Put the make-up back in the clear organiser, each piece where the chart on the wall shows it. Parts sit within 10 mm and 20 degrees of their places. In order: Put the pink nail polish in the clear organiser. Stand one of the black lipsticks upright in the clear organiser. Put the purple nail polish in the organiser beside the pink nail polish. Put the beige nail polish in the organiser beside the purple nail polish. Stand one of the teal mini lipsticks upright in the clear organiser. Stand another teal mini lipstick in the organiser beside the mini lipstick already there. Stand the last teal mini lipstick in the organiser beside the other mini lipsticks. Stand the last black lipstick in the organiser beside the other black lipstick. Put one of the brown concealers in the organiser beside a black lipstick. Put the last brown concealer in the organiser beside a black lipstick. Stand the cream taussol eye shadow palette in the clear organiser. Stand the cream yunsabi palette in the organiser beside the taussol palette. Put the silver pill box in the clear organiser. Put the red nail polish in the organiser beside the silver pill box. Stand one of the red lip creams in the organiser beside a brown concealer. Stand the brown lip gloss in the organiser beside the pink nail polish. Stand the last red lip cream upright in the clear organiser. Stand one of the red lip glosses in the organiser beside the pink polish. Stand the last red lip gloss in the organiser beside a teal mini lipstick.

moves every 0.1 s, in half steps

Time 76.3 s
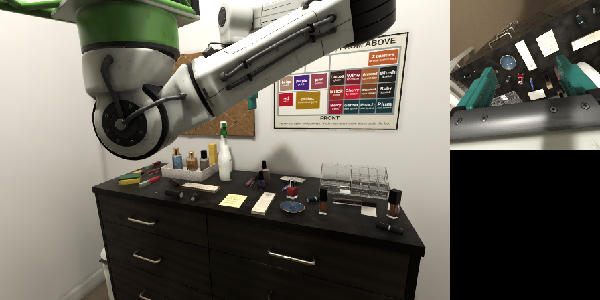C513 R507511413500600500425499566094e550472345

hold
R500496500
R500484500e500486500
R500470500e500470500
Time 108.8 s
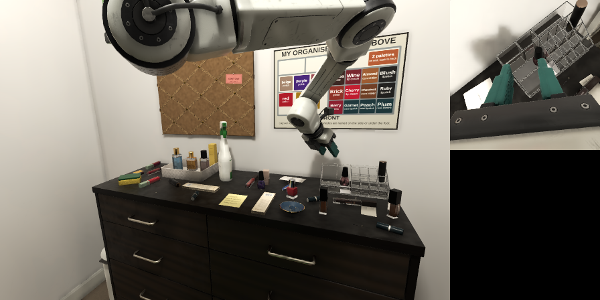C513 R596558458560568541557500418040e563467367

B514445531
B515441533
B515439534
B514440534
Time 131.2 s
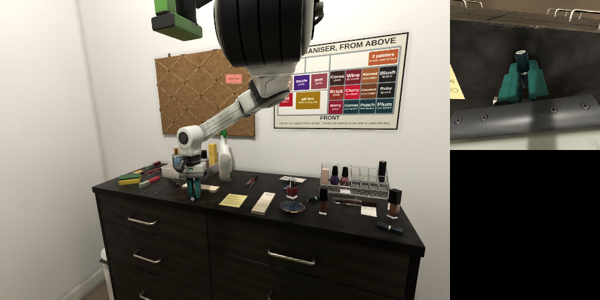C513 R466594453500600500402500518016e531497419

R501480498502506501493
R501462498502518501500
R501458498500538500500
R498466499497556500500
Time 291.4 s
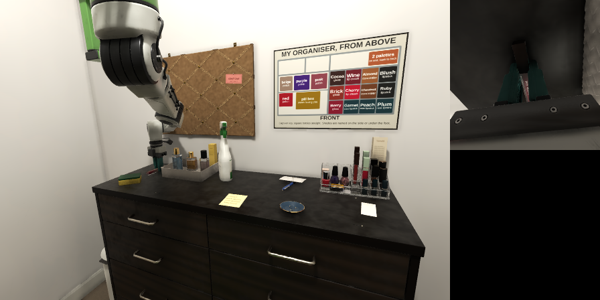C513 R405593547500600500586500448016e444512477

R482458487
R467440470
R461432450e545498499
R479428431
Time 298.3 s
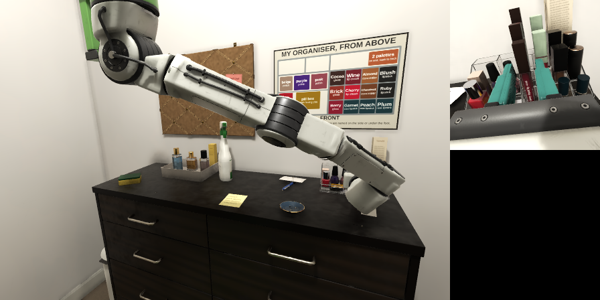C513 R616572446543500590590500457033e530517376

R488500477
R477500455
R473498441
R475496448500500500540
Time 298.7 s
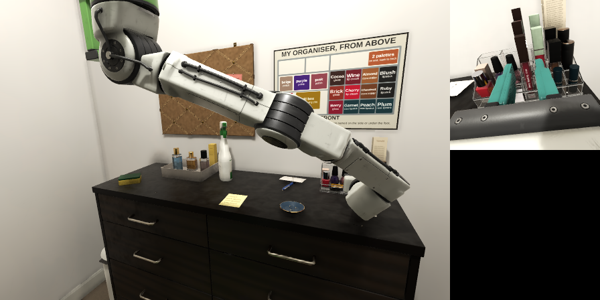C513 R612572438543500590590500457033e528516366

R480482458500500500540
R483466468500500500540
R483464470500500500540
R484472469500500500540
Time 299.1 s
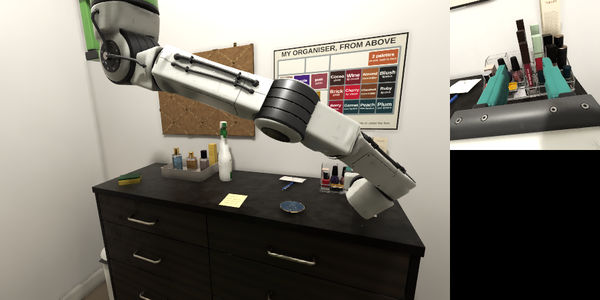C513 R608566430543500590590500457058e526510354

R491484480500500500540
R496494492500498500532
hold
hold
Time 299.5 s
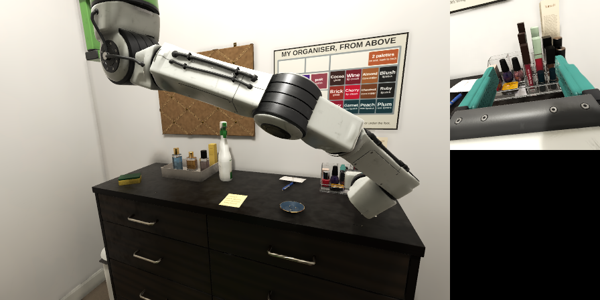C513 R607565428543500590590500457093e526508351

hold
hold
hold
hold
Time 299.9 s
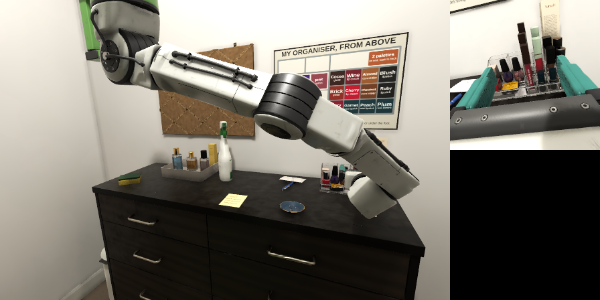C513 R607565428543500590590500457094e526508351

hold
hold
hold
hold
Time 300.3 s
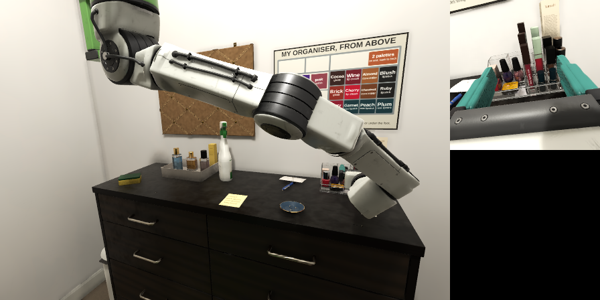C513 R607565428543500590590500457094e526508351

done
